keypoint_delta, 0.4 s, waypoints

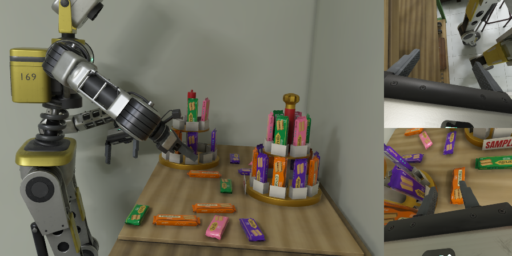R 13 359 1295, 78 58 24, 24 8 -97, 46. L -247 434 1479, 7 78 -62, -89 32 31, 110. Base. Camera 1292, 1 20 98, 100 -4 0

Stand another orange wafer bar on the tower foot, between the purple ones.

R530494523499536443466525439 L500500500 B500500500
